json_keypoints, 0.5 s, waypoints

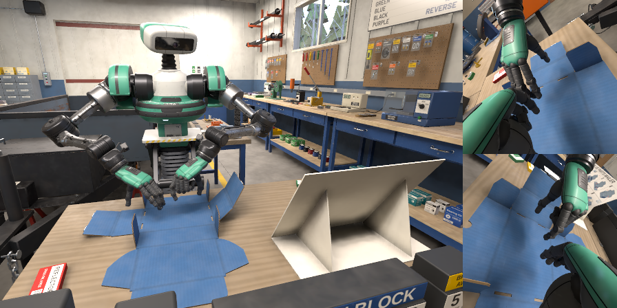R 467 -105 859, 2 4 -100, 32 95 5, 96, tips 15 -11 123, 21 106 124, 4 104 126, -12 107 121, -28 103 103. L 468 32 875, -1 -1 -100, -30 95 -1, 47, tips 15 -4 123, 15 -87 123, 6 -44 74, -10 -40 66, -21 -39 60. Base. Camera 1260 -1 1252, -93 22 -29, 23 97 0
{"right": {"points": [465.0, -110.8, 979.2, 448.4, -160.3, 856.6, 485.6, -50.6, 862.1], "thumb": [15.5, -10.7, 123.3], "index": [20.9, 105.6, 124.0], "middle": [4.0, 103.8, 125.8], "ring": [-12.5, 107.0, 121.3], "little": [-27.7, 103.2, 102.9]}, "left": {"points": [469.2, 33.6, 994.6, 457.6, 64.1, 874.4, 477.5, 0.2, 874.8], "thumb": [15.0, -3.7, 123.1], "index": [14.8, -87.5, 123.3], "middle": [6.3, -43.9, 74.3], "ring": [-9.8, -39.7, 65.7], "little": [-21.4, -39.1, 59.6]}, "base": [0.0, 0.0, 0.000]}

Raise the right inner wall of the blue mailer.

{"right": {"points": [475.9, -233.0, 980.9, 462.5, -270.9, 853.8, 499.5, -162.2, 870.5], "thumb": [15.3, -12.7, 123.4], "index": [20.9, 105.5, 124.1], "middle": [4.0, 106.8, 124.8], "ring": [-12.4, 107.1, 121.2], "little": [-27.9, 104.8, 102.5]}, "left": {"points": [468.1, 31.4, 963.6, 456.8, 62.0, 843.2, 476.9, -2.4, 843.9], "thumb": [15.3, -4.6, 123.1], "index": [14.7, -89.3, 123.8], "middle": [6.5, -44.0, 74.9], "ring": [-9.9, -40.0, 64.8], "little": [-21.3, -39.2, 59.0]}, "base": [-0.1, 0.4, 0.000]}
